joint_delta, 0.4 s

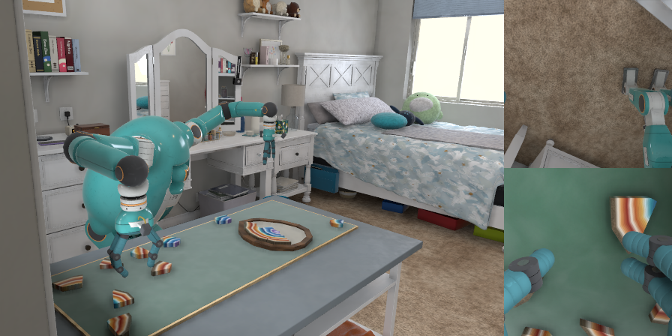R joints 118 120 -99 68 -73 87 -80, 351 -713 87, 0 -1 -100, -62 -79 0, 52, tips 0 -35 146, 12 34 147, -12 34 147. L joints 58 106 -16 112 -73 95 -57, 428 406 110, 0 0 -100, 0 -100 0, 126, tips 0 75 145, 12 -74 147, -12 -74 147. Torso joints 343. Base. Camera 844 -1557 575, -24 94 -25, 97 25 2

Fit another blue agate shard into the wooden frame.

R475470480367537504456501t500500500i500500500m500500500 L500500500500500501500500 B500500500
